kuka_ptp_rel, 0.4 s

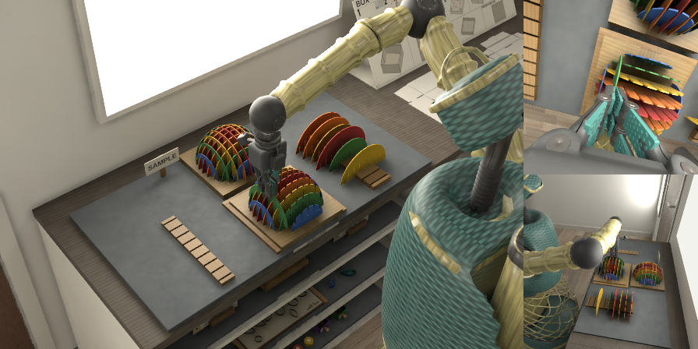R joints 117 14 78 113 113 76 -90, 542 152 891, 1 0 -100, 5 -100 0, 2. Torso joints 450. Base. Camera -450 907 2063, 59 -44 -67, -60 -80 0

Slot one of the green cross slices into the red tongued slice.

PTP_REL {A1 0.32, A2 0.03, A3 0.39, A4 -0.21, A5 0.50, A6 0.40, A7 -0.17}
GRIP(16.7)
